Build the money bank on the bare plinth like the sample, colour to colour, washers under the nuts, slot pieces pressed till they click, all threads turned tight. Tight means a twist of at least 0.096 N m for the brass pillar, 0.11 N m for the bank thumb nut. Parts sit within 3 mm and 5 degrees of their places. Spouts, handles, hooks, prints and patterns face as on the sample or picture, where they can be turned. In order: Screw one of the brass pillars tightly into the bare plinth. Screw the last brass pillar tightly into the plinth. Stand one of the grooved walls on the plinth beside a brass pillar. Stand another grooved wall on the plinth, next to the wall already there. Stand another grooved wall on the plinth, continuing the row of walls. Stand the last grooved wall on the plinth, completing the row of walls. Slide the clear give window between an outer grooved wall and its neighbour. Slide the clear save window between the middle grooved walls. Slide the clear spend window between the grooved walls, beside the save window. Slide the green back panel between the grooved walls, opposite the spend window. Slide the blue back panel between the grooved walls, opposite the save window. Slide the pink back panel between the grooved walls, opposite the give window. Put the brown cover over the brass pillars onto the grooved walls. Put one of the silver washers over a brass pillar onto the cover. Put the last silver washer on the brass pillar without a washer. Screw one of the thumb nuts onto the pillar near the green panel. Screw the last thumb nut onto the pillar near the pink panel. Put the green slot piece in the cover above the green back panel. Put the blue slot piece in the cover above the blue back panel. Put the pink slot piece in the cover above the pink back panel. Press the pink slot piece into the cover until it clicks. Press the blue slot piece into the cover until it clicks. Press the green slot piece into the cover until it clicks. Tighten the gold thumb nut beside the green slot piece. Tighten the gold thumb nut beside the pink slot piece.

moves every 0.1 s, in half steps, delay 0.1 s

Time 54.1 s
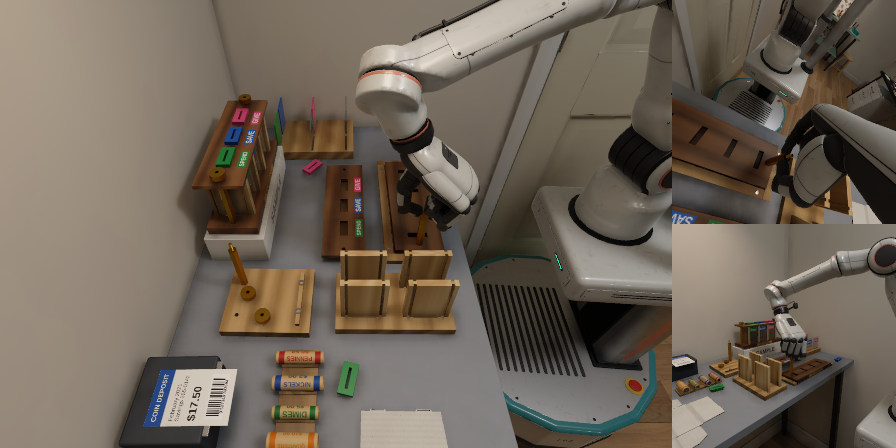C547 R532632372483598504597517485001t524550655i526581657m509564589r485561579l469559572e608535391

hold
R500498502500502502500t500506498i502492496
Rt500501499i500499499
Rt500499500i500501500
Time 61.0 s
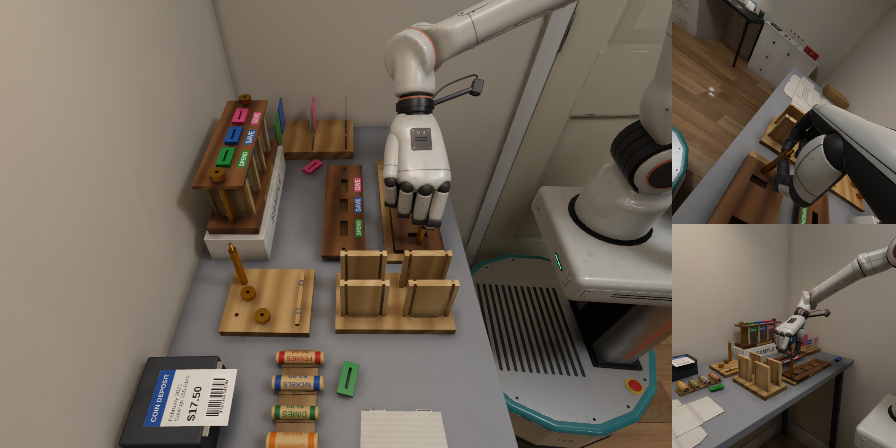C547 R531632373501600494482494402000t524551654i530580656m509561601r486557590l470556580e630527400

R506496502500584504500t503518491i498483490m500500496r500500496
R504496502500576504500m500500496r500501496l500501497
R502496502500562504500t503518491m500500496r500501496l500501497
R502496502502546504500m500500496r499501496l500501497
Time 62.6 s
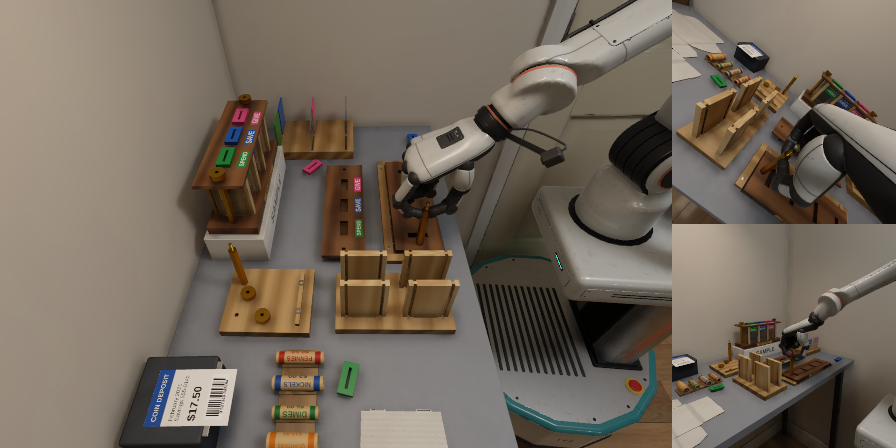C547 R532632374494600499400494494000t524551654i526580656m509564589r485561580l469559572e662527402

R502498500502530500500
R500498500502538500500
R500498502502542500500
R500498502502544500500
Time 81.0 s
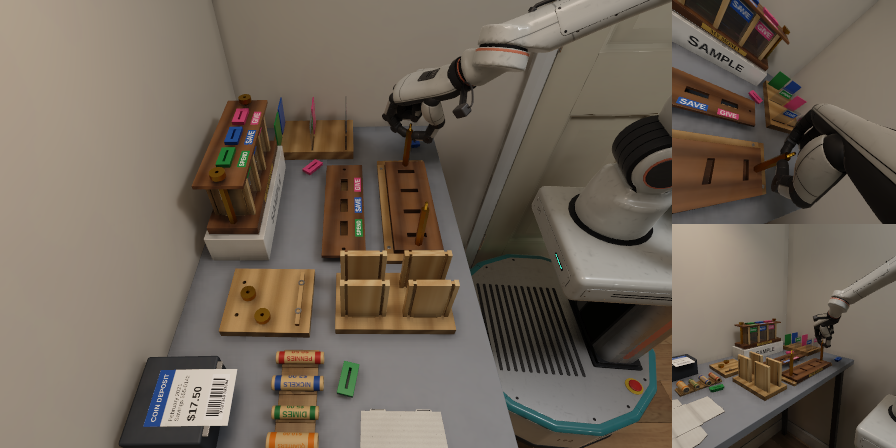C547 R534631439505598520420492559001t525549655i526578657m509564589r486561579l469559572e652526397

R502500500502582498500
R502500498502586498500
R502500498500588498500
R502500498500596498500
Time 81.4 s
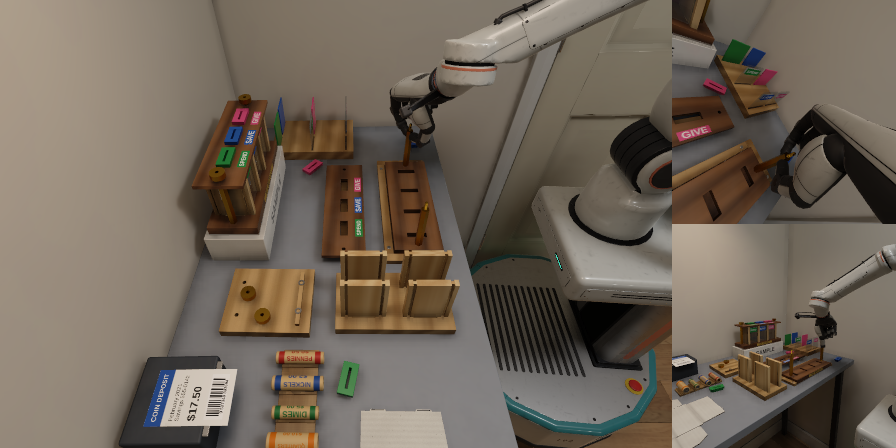C547 R535631438515598514469491595001t525549655i526578657m509564589r486561579l469559572e632527398

R502500498500600496500
R502500496498598496500
R500500496498598498500
R500500498498600498500i502488493
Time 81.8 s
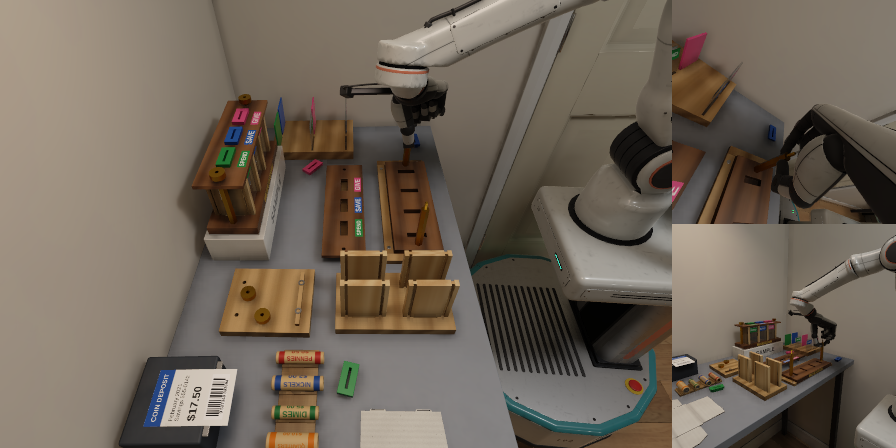C547 R535631437520598500542491590001t525549655i526578657m509564589r486561579l469559572e608535401

R500500498496600498500
R500500496496600498500
R498500496496598498500
R498500498496598500500
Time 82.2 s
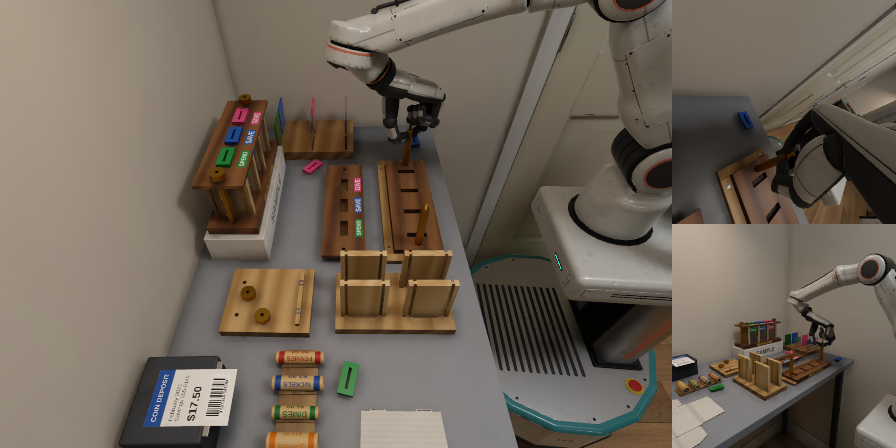C547 R535631436515598486593491536001t525549655i526578657m509564589r486561579l469559572e594544410

R498500498496596500500
R498500498496590500500
R498500500496586500500
R500500500498580502500
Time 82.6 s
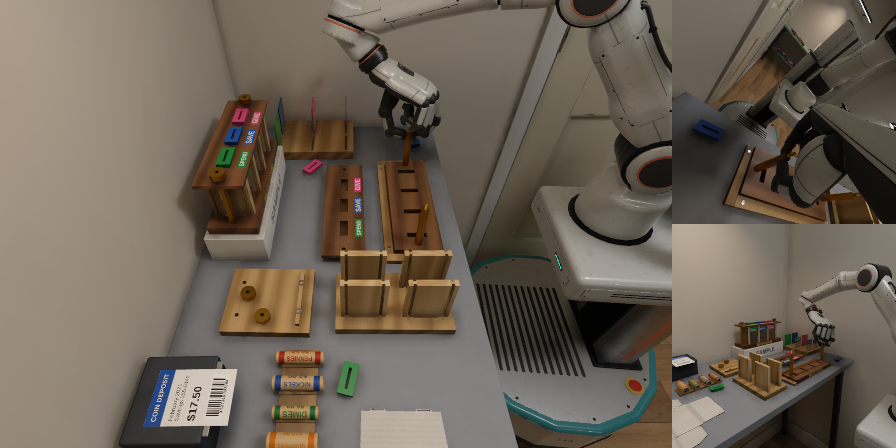C547 R534631435503598480594491467000t525549654i526578657m509564589r486561579l469559572e594546419

R500498500498572502500
R500498500496552502500
R500498500496534504500
R500498498498516504500
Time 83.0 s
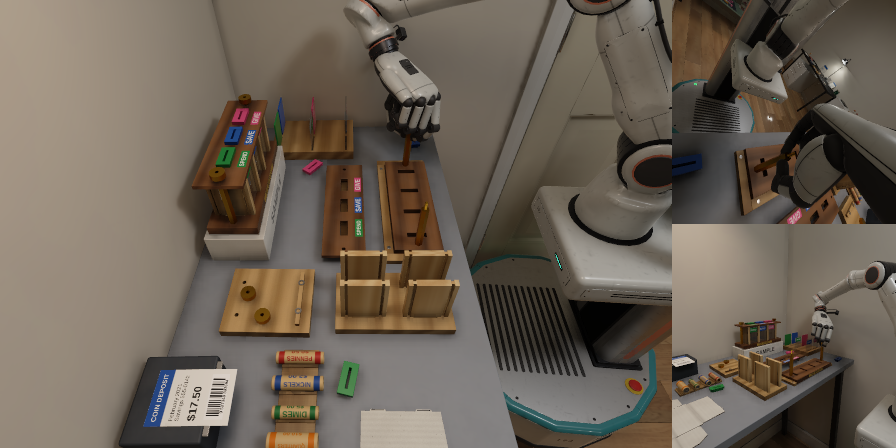C547 R533631435494598481568490428000t525549654i526578657m509564589r486561579l469559572e600543423

hold
hold
hold
hold
hold
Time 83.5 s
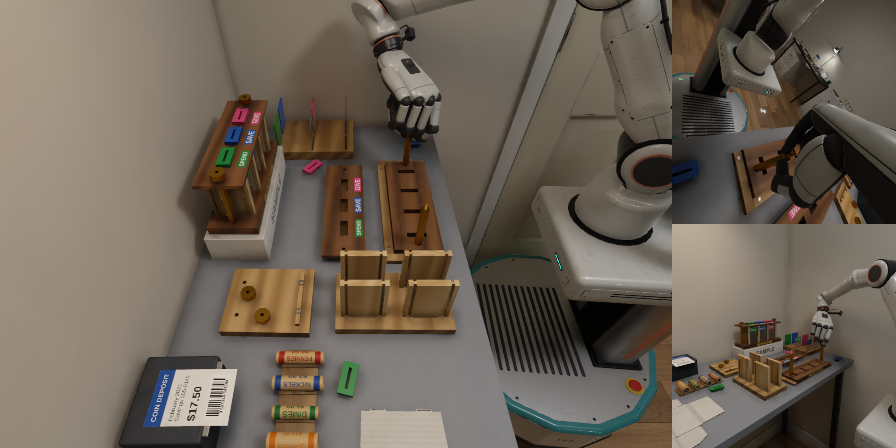C547 R532631435491598480565491425001t525549655i526578657m509564589r486561579l469559572e601542423

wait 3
R500500500500502500500t501507497i502492496
Rt500502499i500498499
Rt500499500i500501500
Rt500498500
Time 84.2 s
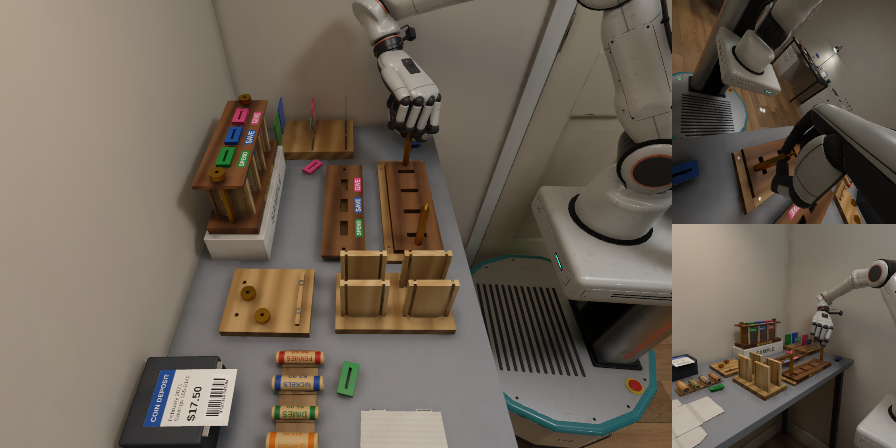C547 R532631435491598480565491424002t525548655i526580658m509564589r486561579l469559572e601542423

Rt500498500i500501500
R502500498500498500500t500497500i500502499
R502498498502486502500t500494500i499509499m500499504r500499502l500499502
R504498500504470502500i499511499m500499508r500500505l502496504
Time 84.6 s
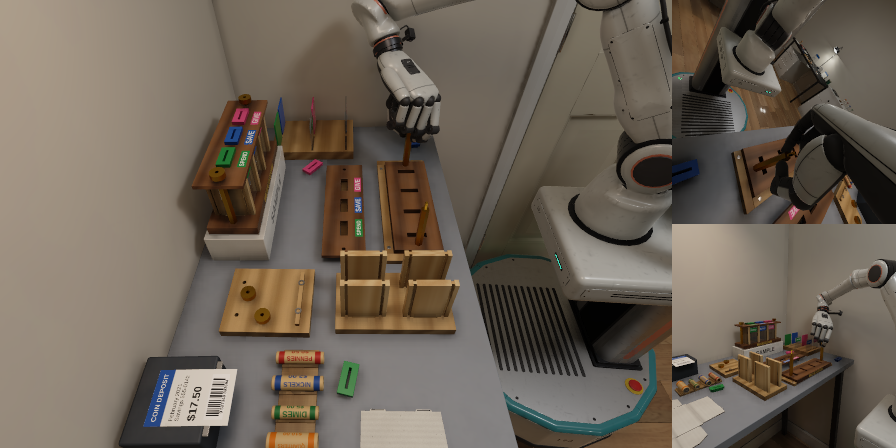C547 R532631435491598480568491427007t525545654i526584657m509564590r486561580l468559572e600542422

R504498500506450506500t500498500i499507500m500499508r500499506l501499506
R504500498505432508500t500501500m500500509r500495507l501499504
R506498498505416510500i500499500m500500508r500496506l501499507
R504498500505404514500m500499506r500499506
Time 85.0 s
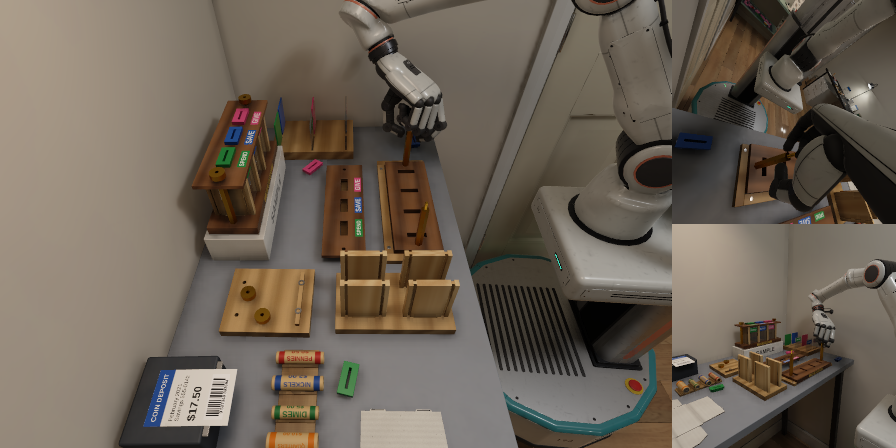C547 R533631435494598479597501477012t525543654i525591657m509562603r486556590l470556581e598542417

R504498502503398516500m500500503r500501505l501499505
R504498502501398514500m500500502r500500503
R504498504497398514500l500500501
R504498504495398514500
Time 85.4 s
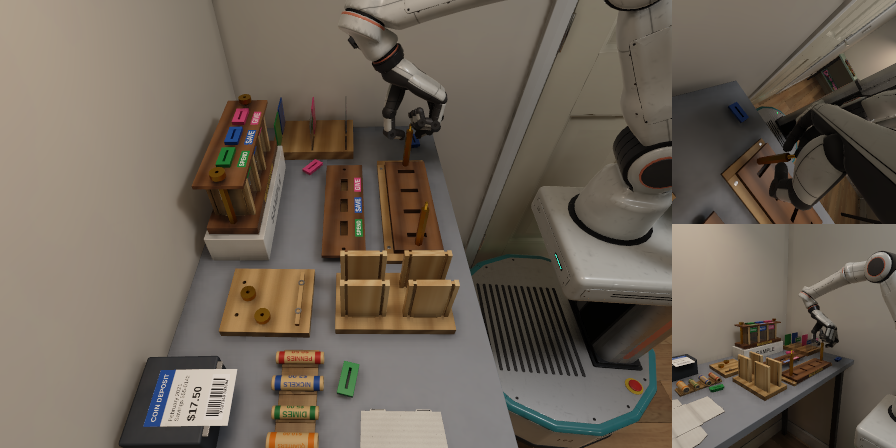C547 R534631436499597475589512543011t525543655i525590657m509562605r486557594l470555584e605537409

R502496504493396510500
R500496502496398506500
R500498502498398504500
R500498502502398502500
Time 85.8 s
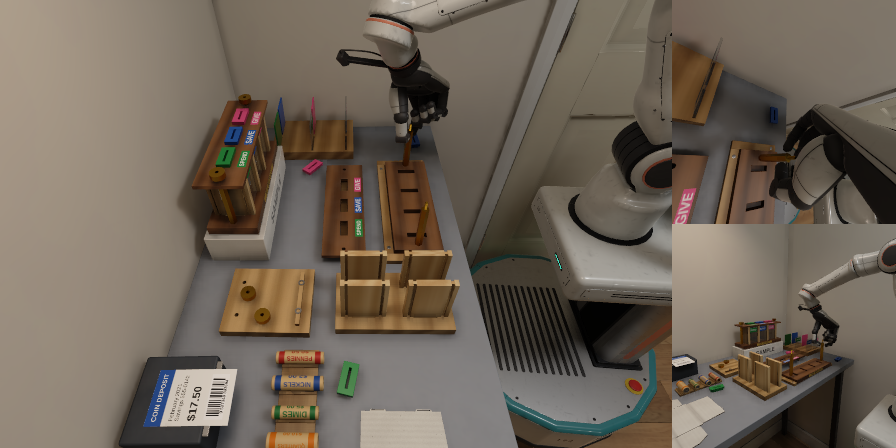C547 R535631436515595474532520593011t525543655i525590657m509562605r486557594l470555584e617531404

R500496502502398502500
R500496500502398502500
R500498500502398504500
R498498498500400504500
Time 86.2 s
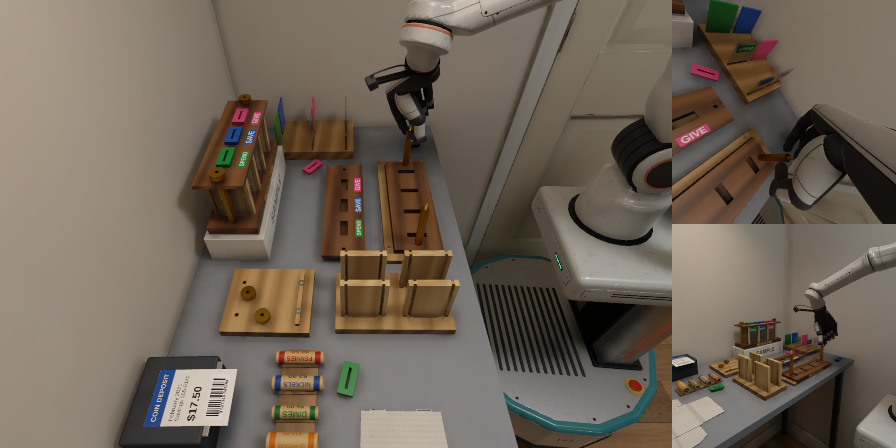C547 R535631437529595493458520588011t525543655i525590657m509562605r486557594l470555584e632527401

R498498500500408504500
R500498500500416504500
R500498500500426504500
R500496500500436504500
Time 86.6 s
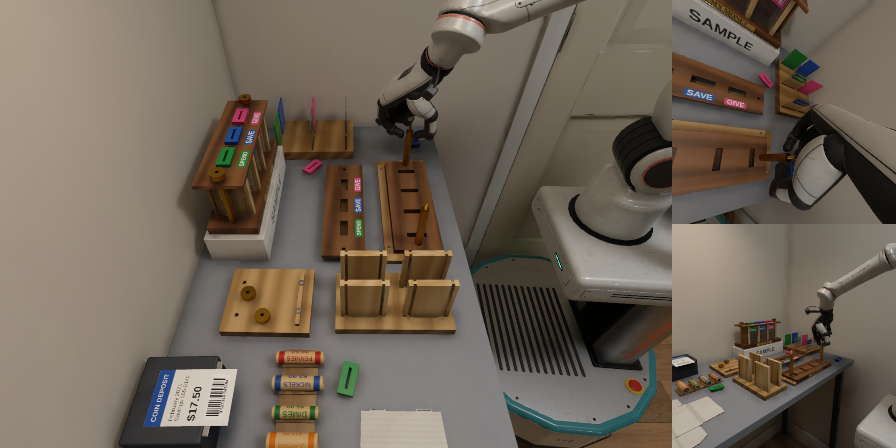C547 R534631438528595511412520544011t525543655i525590657m509562605r486557594l470555584e643526399

R500498500498444504500
R500498500498446502500
R500498500498448502500
R500498498498448502500
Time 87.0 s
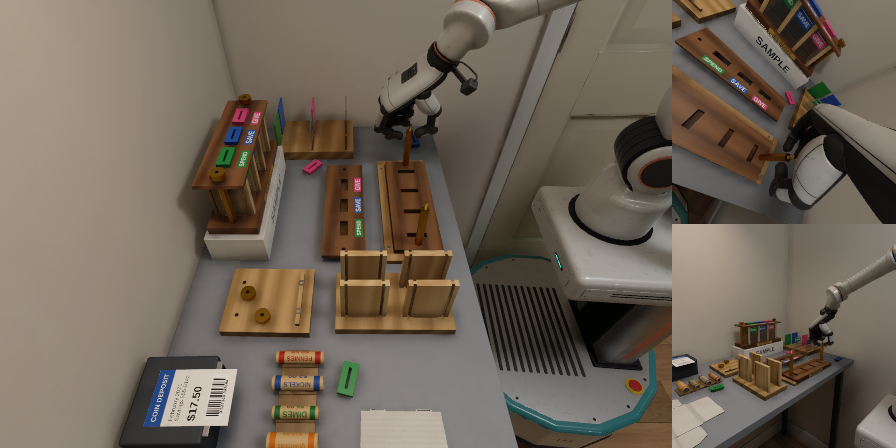C547 R533631439520596521402520504011t525543655i525590657m509562605r486557594l470555584e646526398

R502500498498448502500
R502500500498448502500
R500500500498448502500
R500498500498446500500
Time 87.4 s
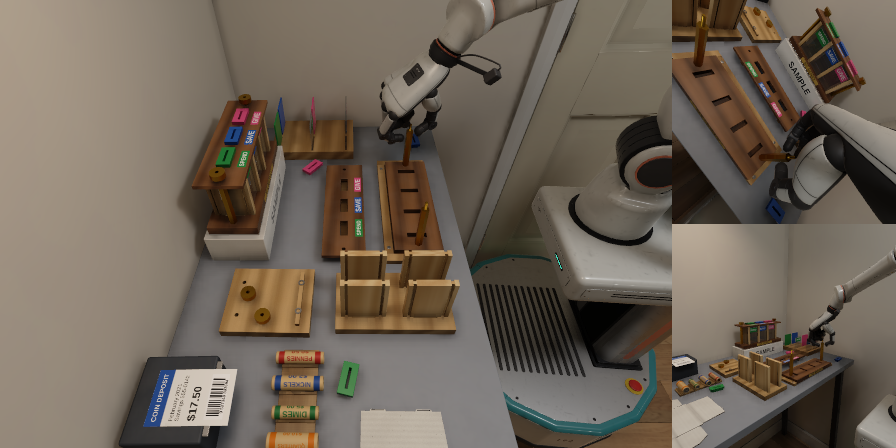C547 R533631439510596527409520464011t525543655i525590657m509562605r486557594l470555584e645526399

R500498498498444500500
R500498500498442500500
R502500500498436500500
R502500498496430500500
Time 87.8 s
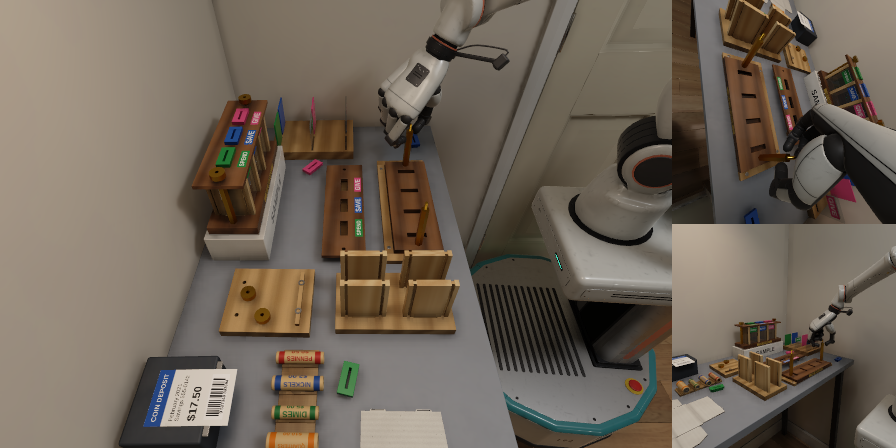C547 R532630438497596529434520427011t525543655i525590657m509562605r486557594l470555584e639526402

R500500498498434498500
R500500500498448498500
R500500500498468498500
R502500502498486498500
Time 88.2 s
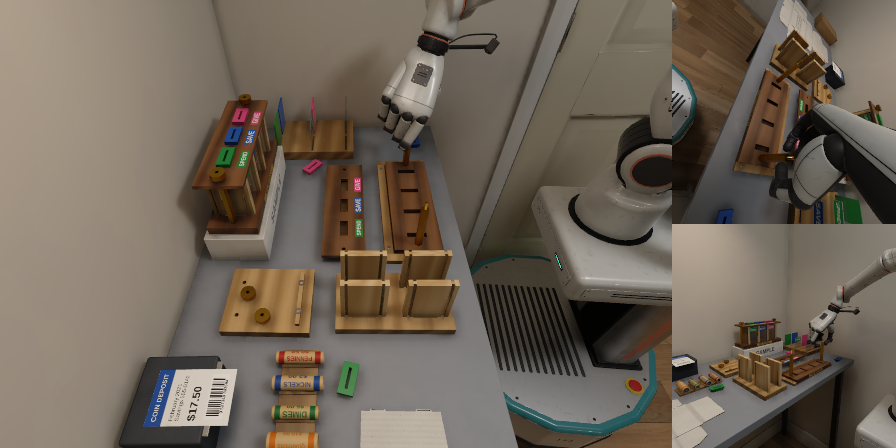C547 R532631438486596525468519407011t525543655i525590657m509562605r486557594l470555584e632527406

hold
hold
hold
R500498500500502500500t499504500i500495500
R500498500500504500500
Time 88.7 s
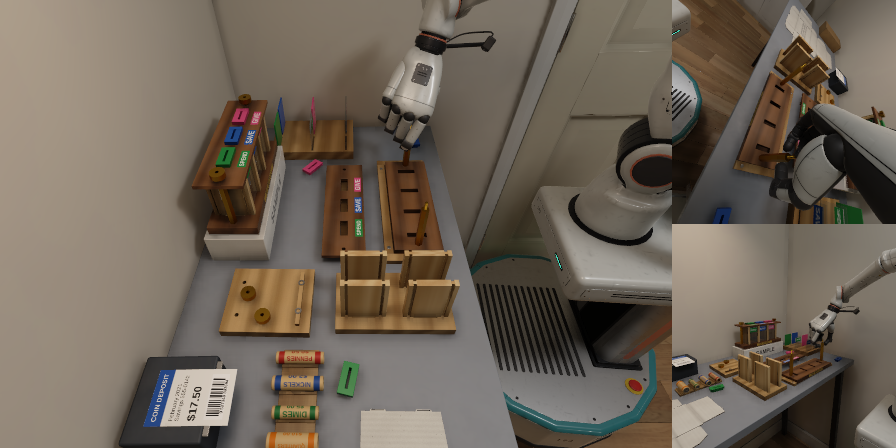C547 R532631438486596524469519407011t525543655i525590657m509562605r486557594l470555584e631528407

Rt500504500i501495500
Rt500503500i501495500
Ri500495500
R502500500500502500500t500503500i500495500
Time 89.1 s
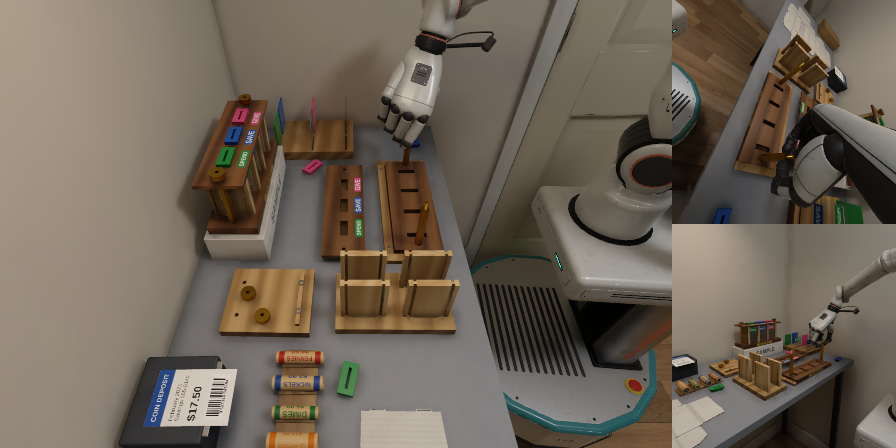C547 R532631438487596524467519407002t524548655i526583657m509562605r486557594l470555584e632527407

R502500500500512500500t500499500i500499500
R502498500500526500500t501503498i501496497m500500498r500501499l500500499
R502500500500546500500t501508496i501492495m500499495r500500496l501500496
R500498502502562502500t502511495i502489494r500500496l501501496
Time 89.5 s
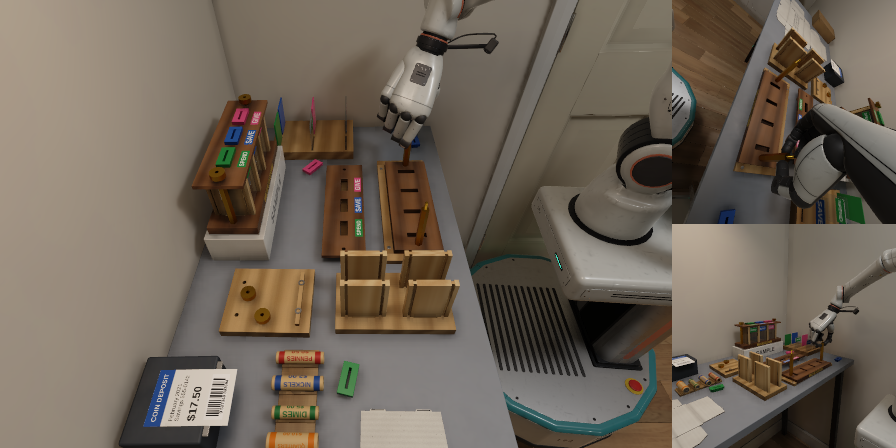C547 R532631438491596526454519413002t524549654i526582657m509562604r486557593l470555584e635527405

R502498502502566502500m500500495r500500496l501501496
R502498500500564502500t501511495i502488494m500500495r500500496l501501496
R502498500500562502500m500500496r500500496
R502498500502558502500m500500496r500501496l500501497
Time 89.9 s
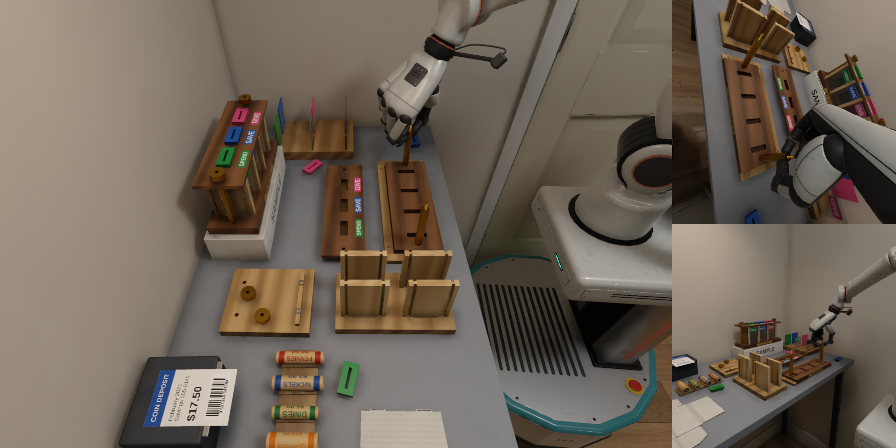C547 R532631439505596527418519446000t525550654i526581656m509562597r486557587l470557578e642526400

R502498500502554500500m500500496r499501496l500501497
R502498500502552500500m500500496r499501496l500501497
R502498500502552500500m500501496r499501497l500501497
R502498500502552500500
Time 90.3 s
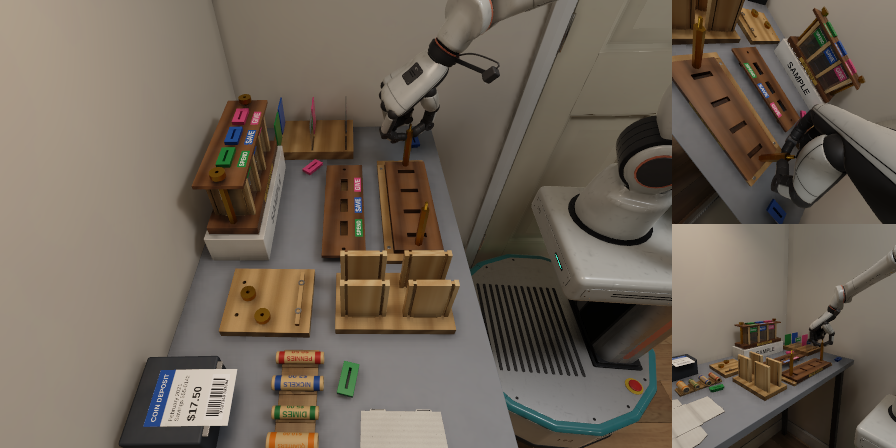C547 R533631439515596523403519484000t525550654i526581656m510562592r486558582l470558574e646526398

R502498500502550500500m500502498r500502498l500501498
R502498500502552498500
R502498500502552498500
R502498500502556498500r499502499
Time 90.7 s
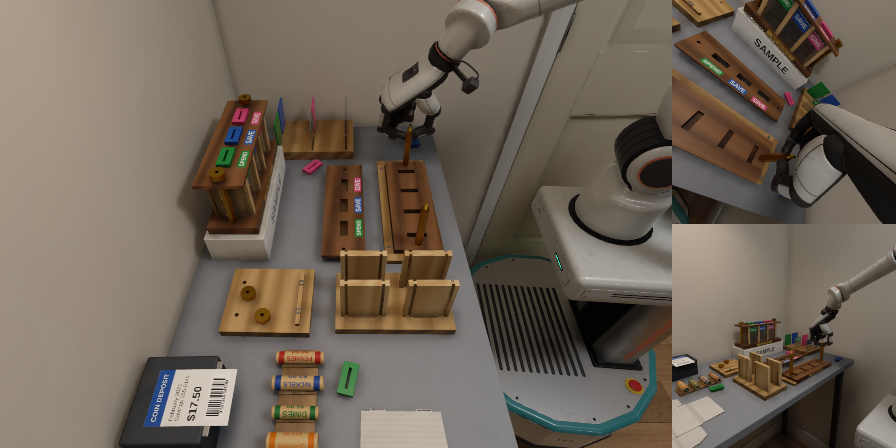C547 R534631439523596515405519523001t525550654i526581656m509564589r486560580l469559572e645526398

R504498500502564498500
R502498500502568498500
R502498500500578498500
R504498500500592498500
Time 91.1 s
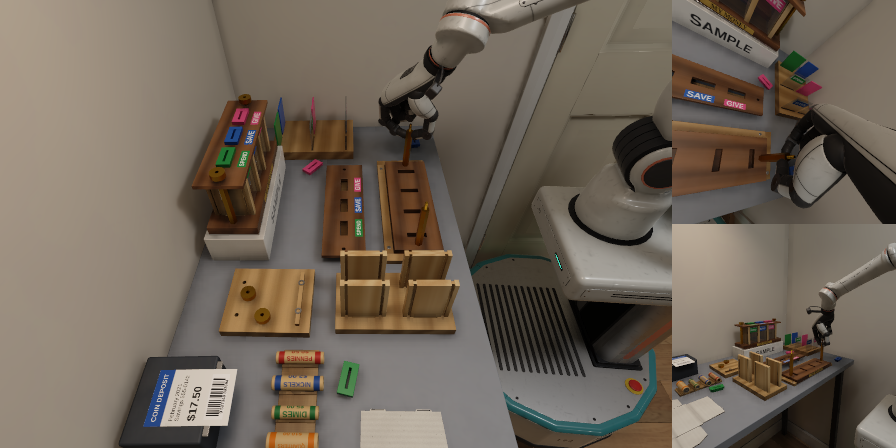C547 R535631438527596500433519572001t525550654i526581657m509564589r485561579l469559572e639526400

R504498500500602496500
R502498500500606496500
R502498498500604496500
R502498498498604498500
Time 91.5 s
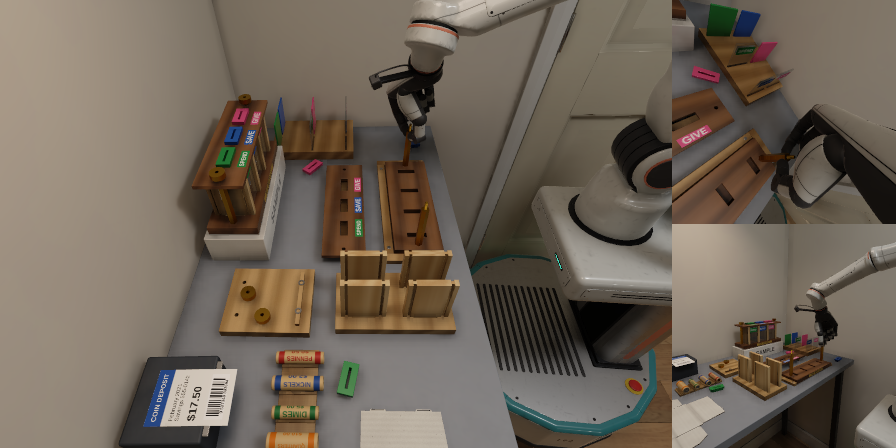C547 R535631437522596483494519598001t525550654i526581657m509564589r485561579l469559572e624529402

R502498498498604498500
R502498498498606496500
R500498498496604498500
R500498498496604500500
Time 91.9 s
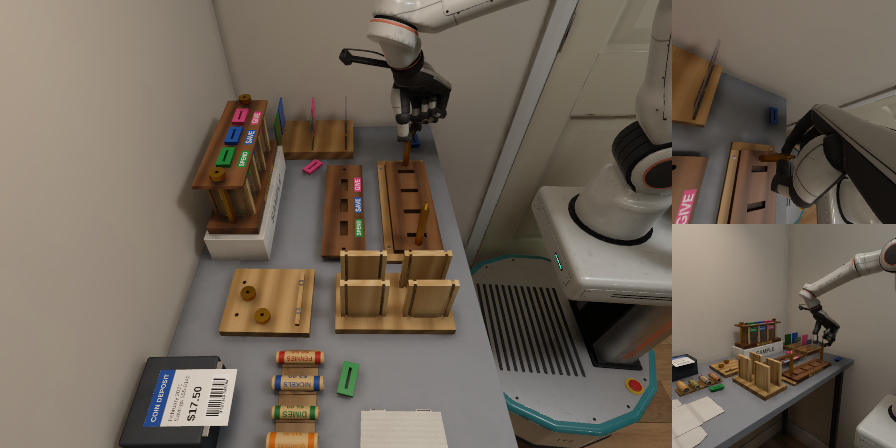C547 R534631436503596473567518572001t525550654i526581657m509564589r485561579l469559572e611534406

R500498498496604500500
R500498498496606500500
R500498498498604500500
R500498500498602500500
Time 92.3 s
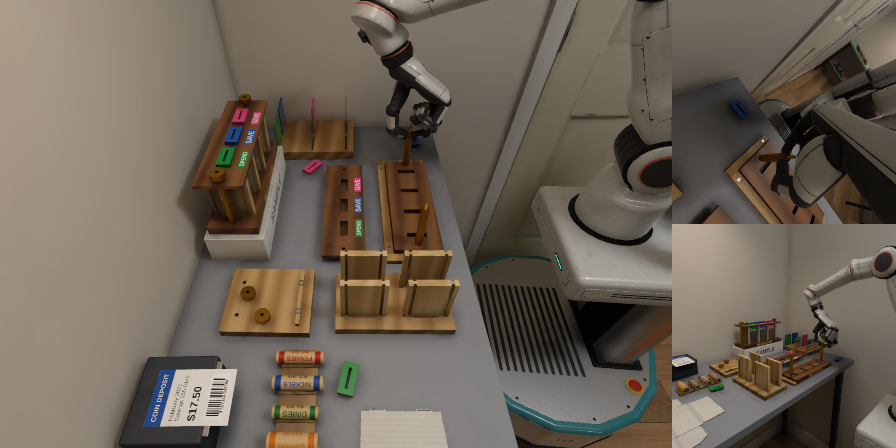C547 R533631435483596479598518503001t525550654i526581657m509564589r485561579l469559572e608536412

R500498500496598502500
R500498500498588502500
R500496500498568502500t499510496
R500496502498546504500
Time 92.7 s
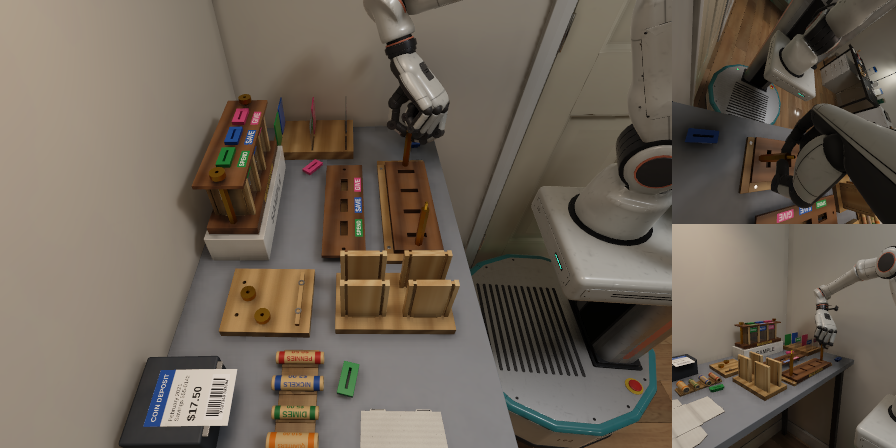C547 R532631436475597496577517438001t525550654i526581657m509564589r485561579l469559572e612534414

R502496502498526504500
hold
R502496500500502502500
hold
